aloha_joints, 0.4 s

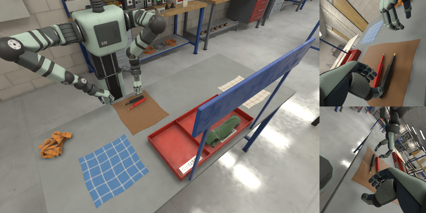R joints 116 51 13 136 -2 13 -111, 302 -165 68, 0 0 -100, 34 94 -1, 30, tips 13 18 104, 18 61 106, 3 61 105, -10 61 102. L joints 103 -2 42 134 50 57 10, 326 33 62, 0 -1 -100, -90 43 0, 30, tips 13 -18 105, 18 -60 105, 4 -60 105, -10 -61 102. Torso joints 837. Base. Camera 1086 -309 770, -57 40 -72, 58 82 -1
[1.806, -0.027, 0.737, 2.346, 0.870, 0.990, 0.181, 0.37, 0.013, -0.018, 0.105, 0.018, -0.060, 0.105, 0.004, -0.060, 0.105, -0.010, -0.061, 0.102, 2.027, 0.894, 0.222, 2.371, -0.035, 0.224, -1.929, 0.38, 0.013, 0.018, 0.104, 0.018, 0.061, 0.106, 0.003, 0.061, 0.105, -0.010, 0.061, 0.102, 0.837, 0.000, 0.000, 0.000]

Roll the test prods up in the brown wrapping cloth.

[1.820, 0.279, 0.532, 2.390, 0.098, 0.942, -0.897, 0.37, 0.012, -0.018, 0.105, 0.018, -0.060, 0.105, 0.004, -0.061, 0.105, -0.010, -0.061, 0.102, 1.966, 0.818, 0.274, 2.343, -0.043, 0.194, -1.958, 0.38, 0.013, 0.018, 0.104, 0.018, 0.061, 0.106, 0.003, 0.061, 0.105, -0.010, 0.061, 0.102, 0.838, 0.000, 0.000, 0.000]
